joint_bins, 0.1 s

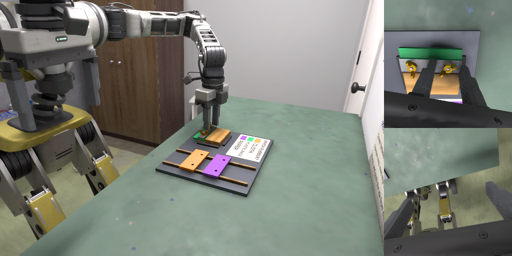R joints 114 57 -93 122 -69 97 -114, 346 -207 244, 0 0 -100, 0 -100 0, 110. L joints 87 64 -102 116 -98 77 42, 381 270 47, 0 0 -100, 18 98 0, 35. Torso joints 375. Base. Camera 723 -470 397, -44 80 -41, 87 49 0

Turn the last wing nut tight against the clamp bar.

128 128 128 128 128 128 128 255 126 128 131 128 127 129 172 82 128 128 128 128
